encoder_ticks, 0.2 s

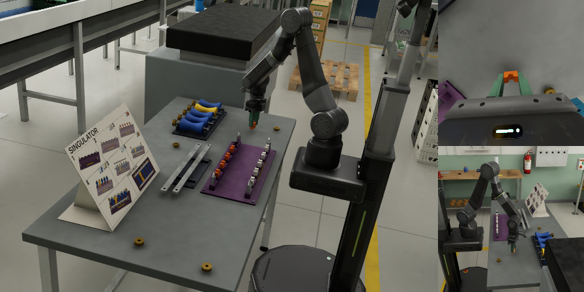R joints 26 39 102 0 39 -2, 410 -242 44, 0 0 -100, -39 -92 0, 29. Torso joints 484. Base. Camera 82 1790 916, 21 -87 -44, -96 -28 9
2341,2492,3210,2044,2489,2020,29,484,0,0,2048

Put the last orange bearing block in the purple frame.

2337,2433,3196,2045,2563,2000,0,484,0,0,2048
